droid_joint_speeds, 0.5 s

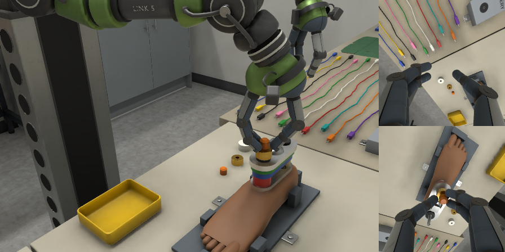R joints -18 20 73 9 -57 164, 615 -33 159, -5 -3 -100, -85 -52 6, 13, tips 0 -16 146, 12 15 146, -12 15 146. L joints 13 4 100 29 -75 134, 534 272 192, 0 0 -100, 84 -54 0, 40, tips 0 29 145, 12 -28 147, -12 -28 146. Torso joints 843. Base. Camera 866 -500 464, -60 65 -47, 75 66 -4

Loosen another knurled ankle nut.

[0.13, 0.19, -0.30, 0.83, -0.61, -1.82, 0.89, 0.000, 0.000, 0.000, 0.000, 0.000, 0.000, 0.000, 0.000, 0.000, 0.00, 0.01, -0.01, 0.00, 0.00, 0.00, 0.68, 0.000, 0.000, 0.000, 0.000, 0.000, 0.000, 0.000, 0.000, 0.000, -0.001, 0.000, 0.000, 0.000]
